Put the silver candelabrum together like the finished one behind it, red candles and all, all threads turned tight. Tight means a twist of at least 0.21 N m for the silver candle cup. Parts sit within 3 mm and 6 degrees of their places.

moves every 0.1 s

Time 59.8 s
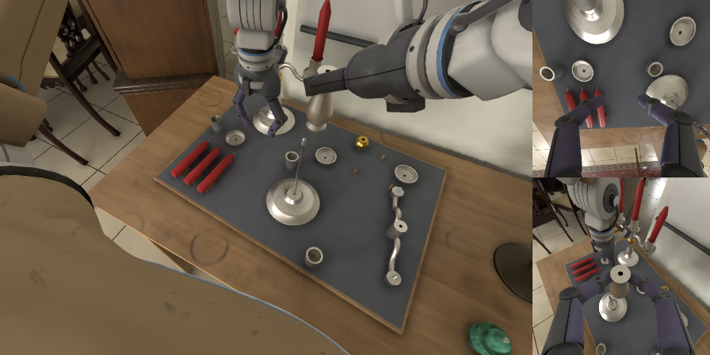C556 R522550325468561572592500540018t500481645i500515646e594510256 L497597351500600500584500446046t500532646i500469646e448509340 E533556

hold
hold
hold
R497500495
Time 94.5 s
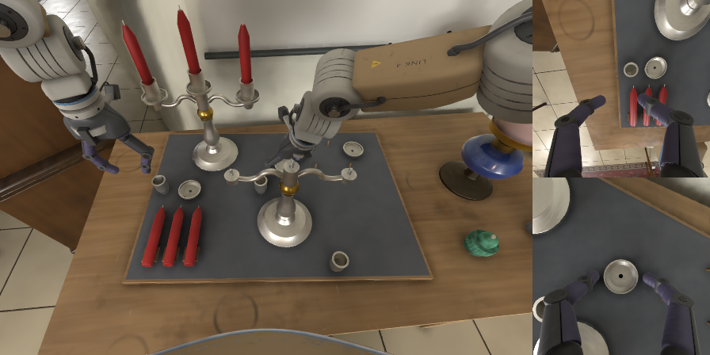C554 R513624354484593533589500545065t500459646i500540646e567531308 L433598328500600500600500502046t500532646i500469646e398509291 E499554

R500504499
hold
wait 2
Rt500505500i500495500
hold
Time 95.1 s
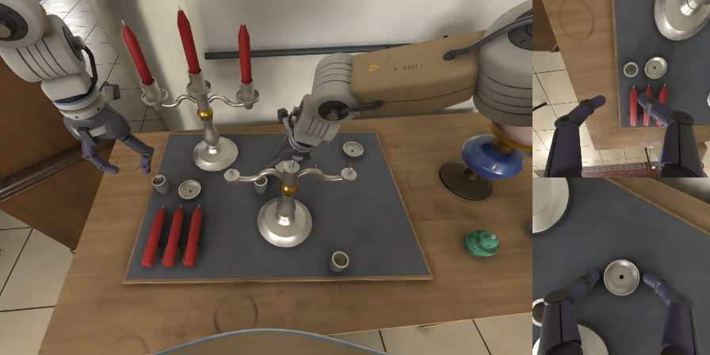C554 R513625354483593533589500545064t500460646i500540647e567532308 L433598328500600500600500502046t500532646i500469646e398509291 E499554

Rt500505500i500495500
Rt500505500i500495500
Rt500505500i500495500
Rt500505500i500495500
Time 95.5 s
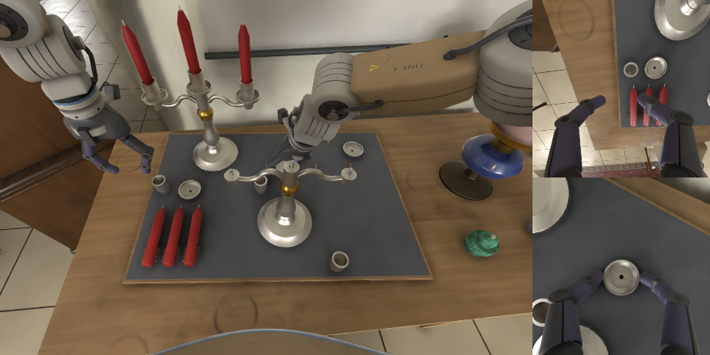C554 R513625354483593533589500545051t500466646i500534647e567532308 L433598328500600500600500502046t500532646i500469646e398509291 E499554

Rt500501500i500499500
Rt500504499i500494499
Rt500507498i500489498
Rt500510498i500486497
R501493498t500509498
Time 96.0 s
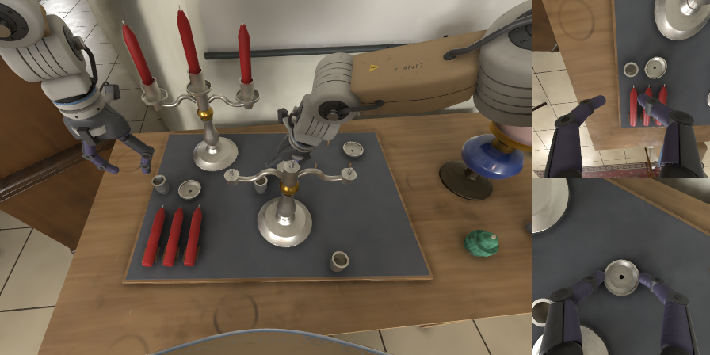C554 R513625354483593533589500545048t500468646i500533647e567532308 L433598328500600500600500502046t500532646i500469646e398509291 E499554

R501483498500499500500t500510498i500485497
R502469495500497500500
R503455491500494500500
R504447486499491500500
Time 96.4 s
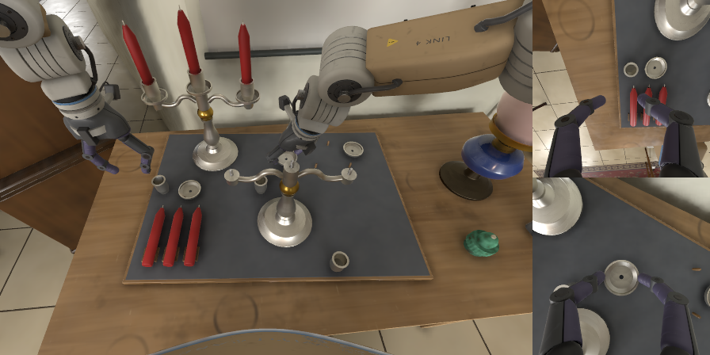C554 R514613352482593533587499549047t500468646i500532646e570523307 L433598328500600500600500502046t500532646i500469646e398509291 E499554

R505443481499488500500
R505442478499485500500
R506443476499484500500
R507445472499484499500
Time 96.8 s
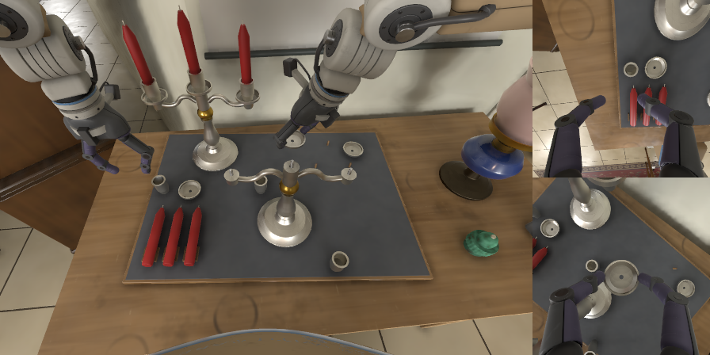C554 R515589344476593528575500566047t500468646i500532646e580507301 L433598328500600500600500502046t500532646i500469646e398509291 E499554

R507450466499485500500
R508457461500486500500
R509468458500488500500
R509479461499490500500
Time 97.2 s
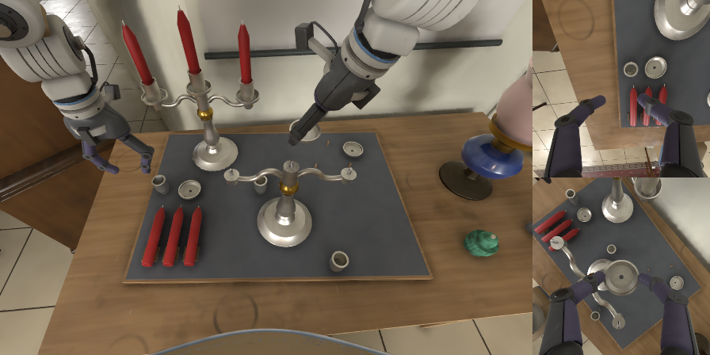C554 R518571328470593524561499580047t500468646i500532646e590496293 L433598329500600500600500502046t500532646i500469646e398509291 E499554

R507489469499493500500
R504495478
R502498485499498500500
R502499491
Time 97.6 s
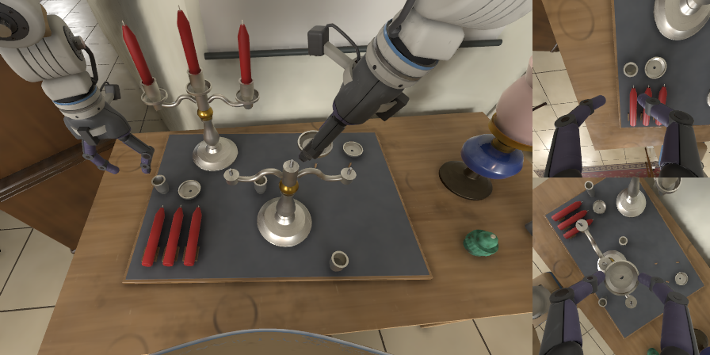C554 R521569318469593521555499584047t500468646i500532646e595494290 L433598329500600500600500502046t500532646i500469646e398509292 E499554

hold
hold
hold
hold
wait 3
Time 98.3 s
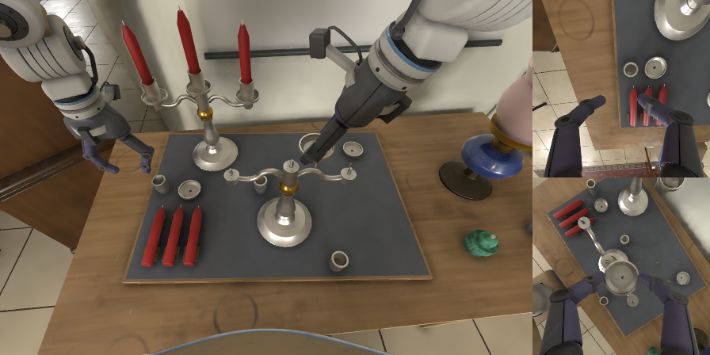C554 R521569318469593521555500584047t500468646i500532646e595494290 L433598329500600500600500502046t500532646i500469646e398509291 E499554

R493499496
R486501494
R482502494e482496504
R483501494
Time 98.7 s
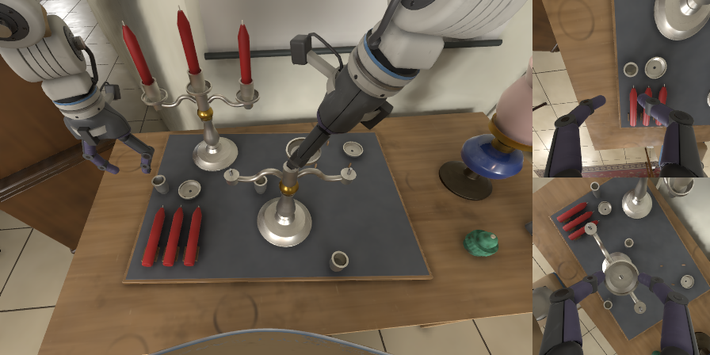C554 R515570316469593520555500584047t500468646i500532646e590493291 L433598329500600500600500502046t500532646i500469646e398509291 E499554

R488501495
R493502496
R497502498
R499502499
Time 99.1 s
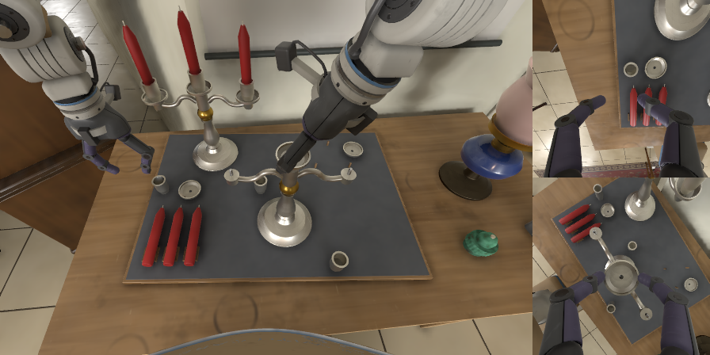C554 R512571315469593521555500584047t500468646i500532646e586493292 L433598329500600500600500502046t500532646i500469646e398509292 E499554

R501502499
R501503498
R501505498
R501507499
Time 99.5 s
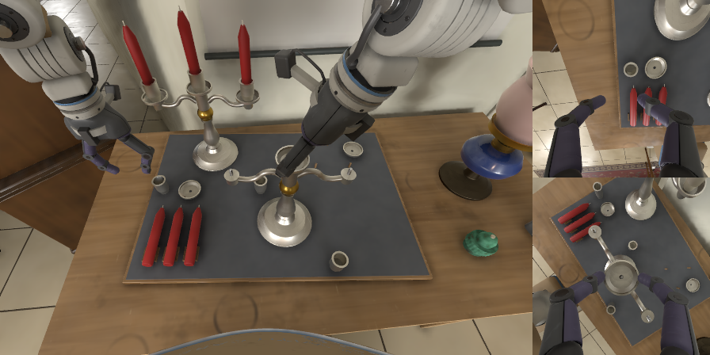C554 R512573315469593521555500584047t500468646i500532646e586494293 L433598329500600500600500502046t500532646i500469646e398509292 E499554

R501506499
R501505499
hold
hold
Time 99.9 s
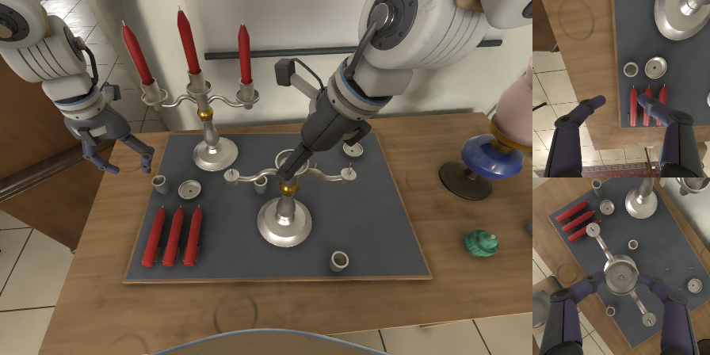C554 R512575315469593520555500584047t500468646i500532646e586495293 L433598329500600500600500502046t500532646i500469646e398509291 E499554

hold
Rt500505499i500493499 L508504500501497501500t500509500i500490500
Rt500501500i500499500 L517510502503493501500
R501499499t500498500i500502500 L527517505507485502500i500492500
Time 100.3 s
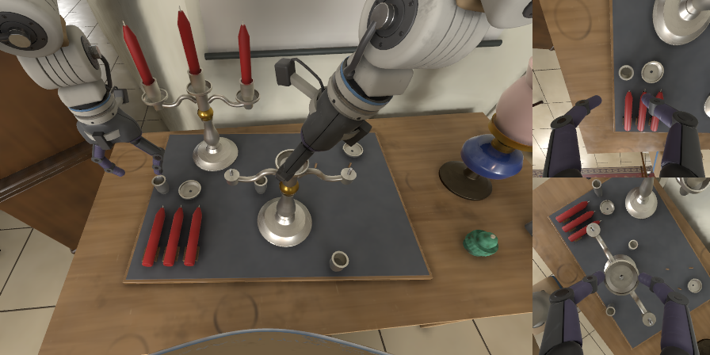C554 R512575315469593521555500584049t500467646i500533647e586495294 L437601330499600503600501510062t500540646i500461647e400511293 E499554

R502498498t500496500i500504500 L534522507510479503500
R508494494t500491500i500508500 L535523506511478503500
R516488491i500506500 L532520506510480502500
R523484494500502500500t500495500 L525515504508486501500
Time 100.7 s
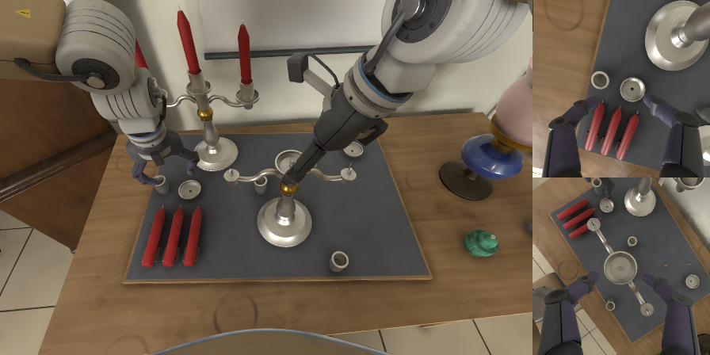C554 R516572313469593521555500584064t500459646i500540647e589494292 L451611333492598515592502539064t500541646i500460646e413517301 E499554

R528484501500505499500t500499500 L517510502505491500500
R533488518499508499500 L510506501503495500500
R536493534499511499500 L506503501
R536503543499514499500 L503501500
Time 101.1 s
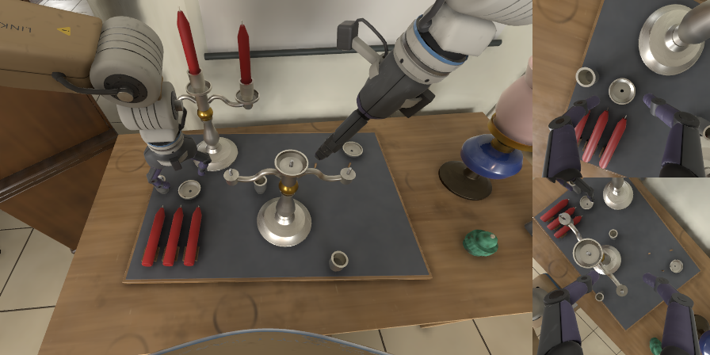C554 R530568323472593524566500576065t500459646i500540647e600495288 L455614334490598518589501545065t500541646i500460646e418520303 E499554

R534513546499516499500
R531525545500518499500e501516511
R528533542501519499500
R526537539501519499500
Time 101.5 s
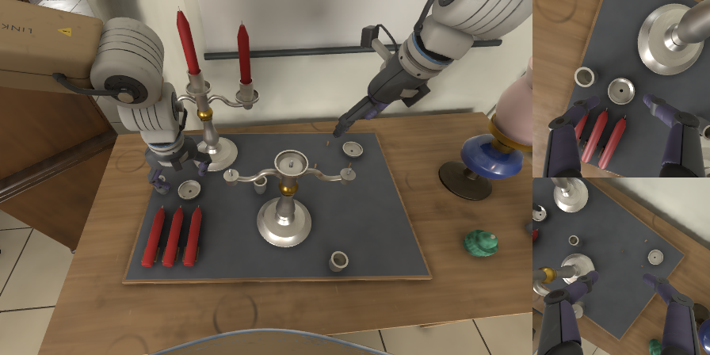C554 R544580343480594528583501556065t500459646i500540647e602502291 L455614334490598518590501545065t500541646i500460646e419520303 E499554

R525541537501519499500
R523544536502518500500 L500499499
R522545534503517500500
R520543530503515500500
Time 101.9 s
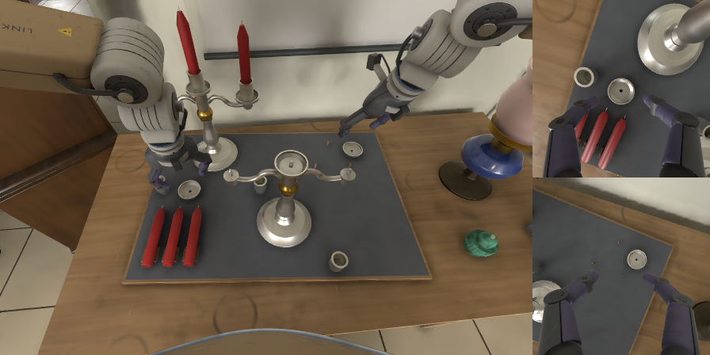C554 R555600358488594533595500533065t500459646i500540647e600514298 L455614334490598518590501545065t500541646i500460646e419520303 E499554

R519542527503513500500
R513532521502509500500
R509522514502505500500
R504513508502503501500
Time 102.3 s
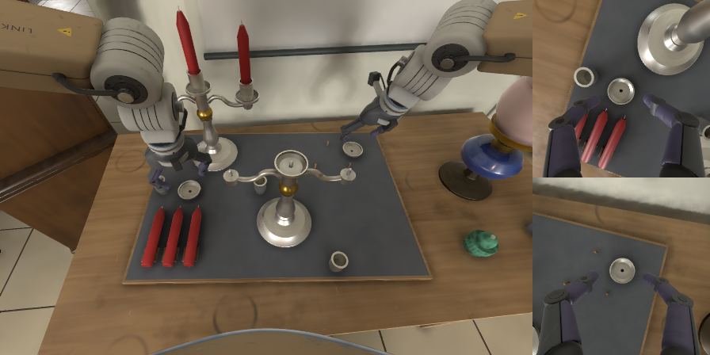C554 R560613367492593536598500521065t500459646i500540647e597524302 L455614334490598518590501545065t500541646i500460646e419520303 E499554

R503507504
R501503502
R500500500
hold
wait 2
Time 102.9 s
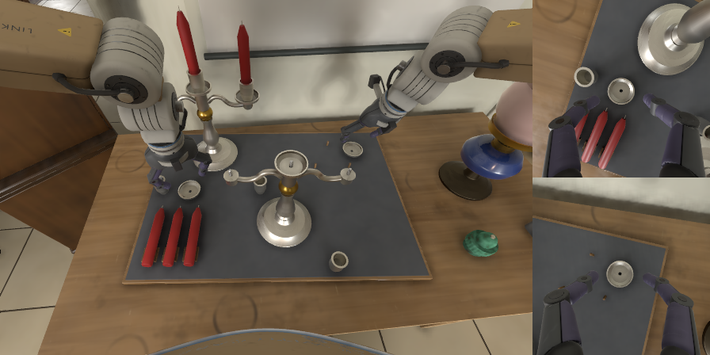C554 R561614368492593537598500521065t500459646i500540647e597526302 L455614334490598518590501545065t500541646i500460646e419520303 E499554

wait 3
L499499499
R499498498 L498499499
hold
hold
R499499499
hold
L499500499
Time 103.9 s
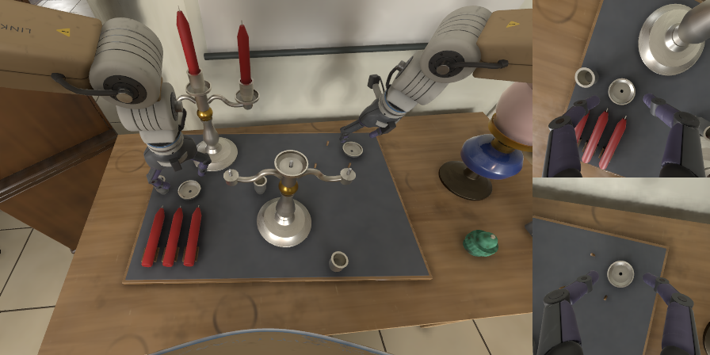C554 R561614368492593537598500521065t500459646i500540647e597526302 L454614334490598518590501545065t500541646i500460646e418520303 E499554

L499507499501499500500
L499515500
L499520500
L499521500
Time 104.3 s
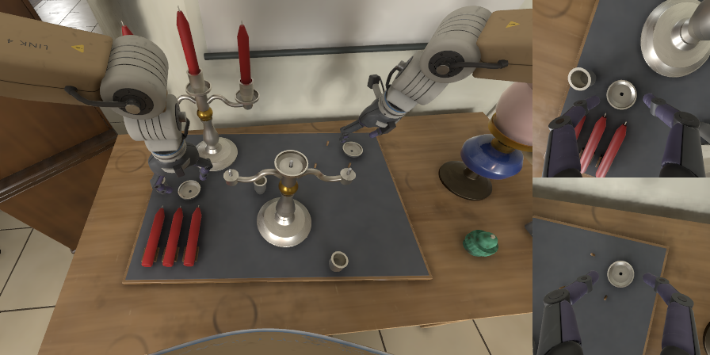C554 R561614368492593537598500521065t500459646i500540647e597526302 L454620335490598519589500545065t500541646i500460646e419524304 E499554

L500515500500500499500
L499510499
L499504498
hold
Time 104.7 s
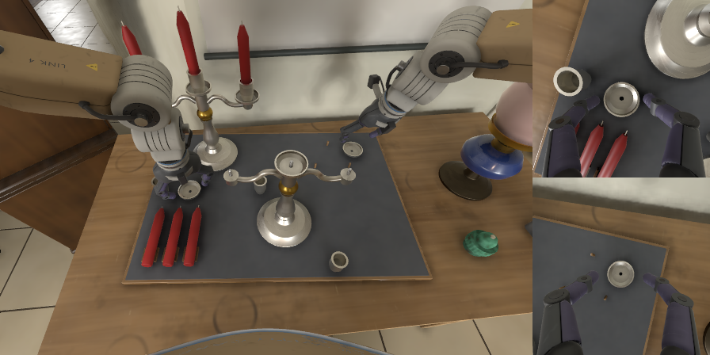C554 R561614368492593537598500521065t500459646i500540647e597526302 L454626335491598519589500545065t500541646i500460646e419528304 E499554

L500499499
hold
Lt500495500i500505500
hold
Lt500495500i500505500
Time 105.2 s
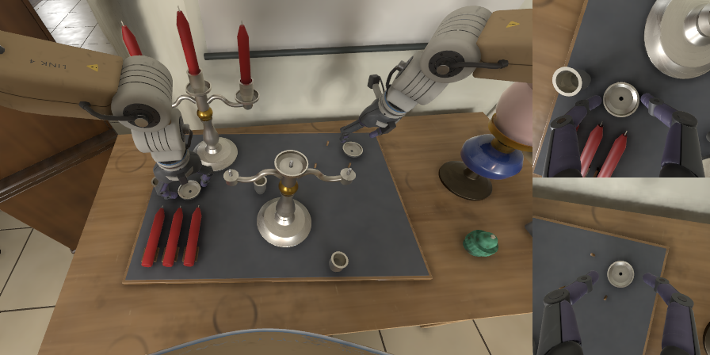C554 R561614368492593537598500521065t500459646i500540647e597526302 L454626335491598519589500545057t500537646i500463646e419528304 E499554

Lt500495500i500505500
Lt500495500i500505500
Lt500495500i500505500
Lt500500501i500501500
Lt500497500i500506499
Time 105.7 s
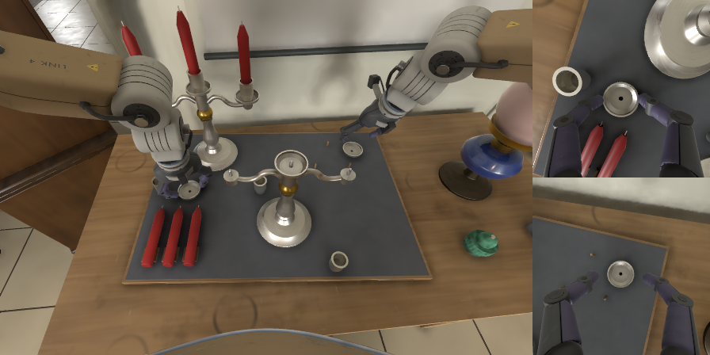C554 R561614368492593537598500521065t500459646i500540647e597526302 L454626335491598519589500545050t500533646i500466647e419528304 E499554

Lt500493499i500511498
Lt500491498i500514497
L499497499
L500487498500501500500t500490498i500514497
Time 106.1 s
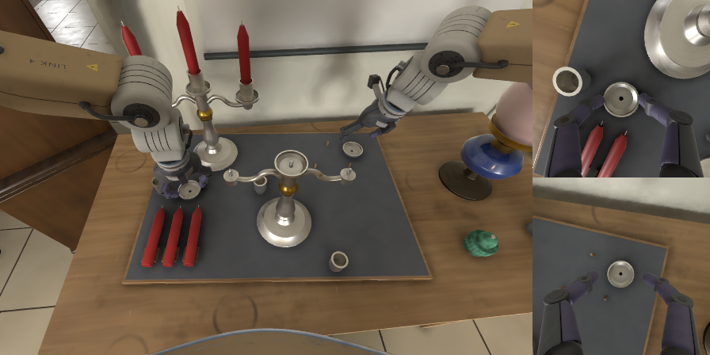C554 R561614368492593537598500521065t500459646i500540647e597526302 L454625335491598519589500545048t500532646i500468646e419528304 E499554

L501474498500504500500
L504458495499512500500
L508446491498521500500e493461489
L511440488498529500500
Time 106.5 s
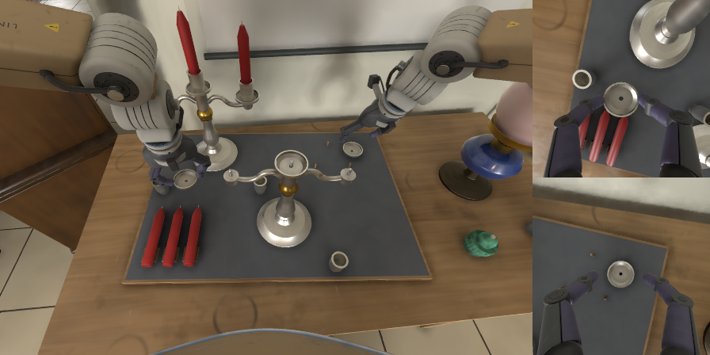C554 R561614368492593537598500521065t500459646i500540647e597526302 L456610333494598519596500529047t500532646i500468646e416516301 E499554

L514438485498535500500
L518441482499538500500
L521443479500539499500
L526452475500534499500
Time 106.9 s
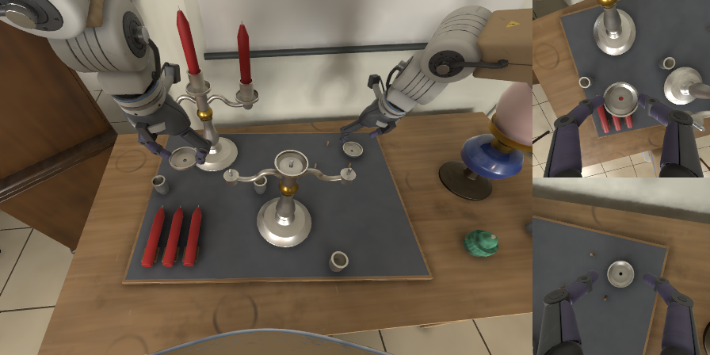C554 R561614368492593537598500521065t500459646i500540647e597526302 L464584326505598519597500476047t500532646i500468646e413500293 E499554

L529464472501528500500
L525478476501520500500
L518490483500511500500
L511496489500505499500
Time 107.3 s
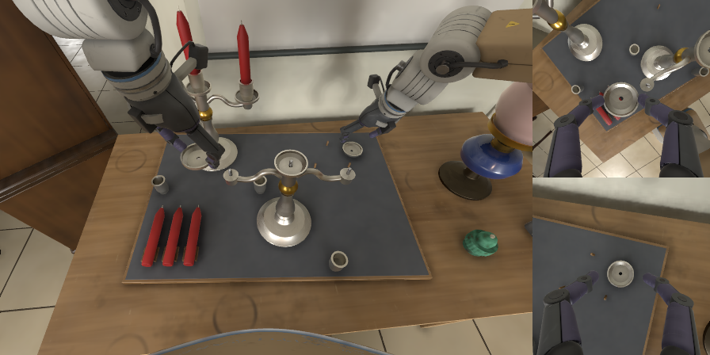C554 R561614368492593537598500521065t500459646i500540647e597526303 L474574317510598518585501448047t500532646i500468646e416494290 E499554

L508498491500503499500
hold
L501499497499501500500
hold
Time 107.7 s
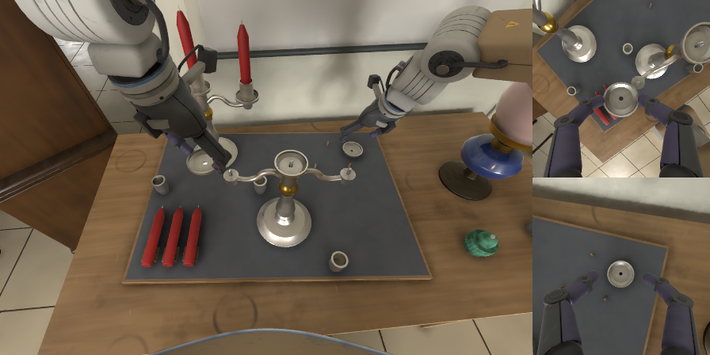C554 R561614368492593537598500521065t500459646i500540647e597526303 L477574315511598517584500445047t500532646i500468646e417493290 E499554

hold
hold
hold
hold
L507500499
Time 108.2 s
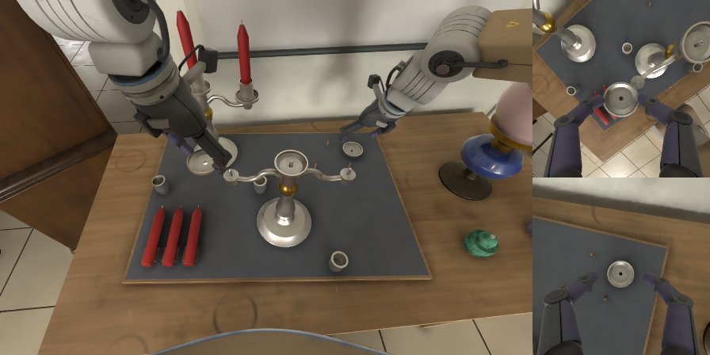C554 R561614368492593537598500521065t500459646i500540647e597526302 L477574315512598517584500445047t500532646i500468646e417493290 E499554

L515501499
L519502499
L518502499
L513502499
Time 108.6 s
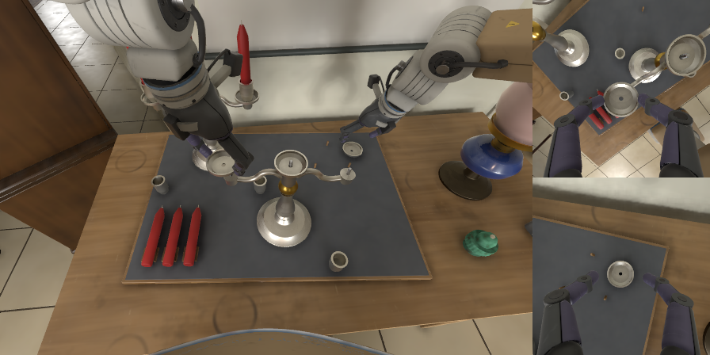C554 R561614368492593537598500521065t500459646i500540647e597526302 L484576315511598517584500445047t500532646i500468646e424494291 E499554

L507502498
L503502498
L500502499e502500499
L499502499e501500500
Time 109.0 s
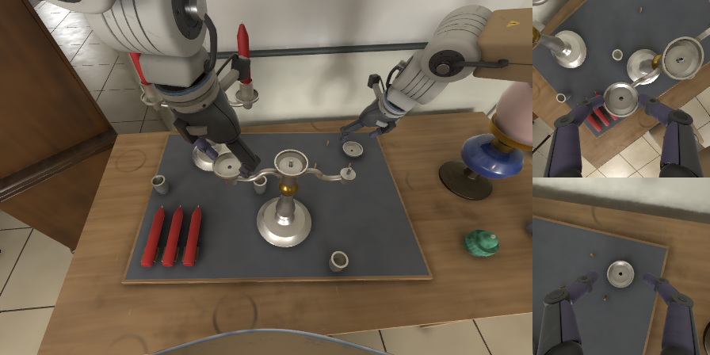C554 R561614368492593537598500521065t500459646i500540647e597526302 L486577315511598517584500445047t500532646i500468646e427494292 E499554

L499503499
L499505499
L499507499
L499506498
